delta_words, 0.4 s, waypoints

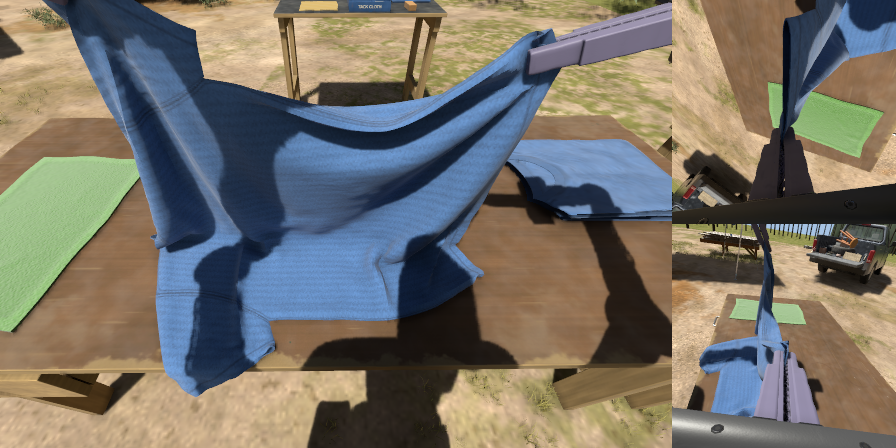R 220 112 339, -92 34 18, 19 0 98, 3. L -264 47 340, -49 77 41, 5 49 -87, 3. Base. Head 0 49. Camera 1266, 0 75 66, 100 0 0

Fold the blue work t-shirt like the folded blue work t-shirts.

R up 36 near 1 tipaway 0 close 3 L up 36 tipaway 0 close 3 B500500500
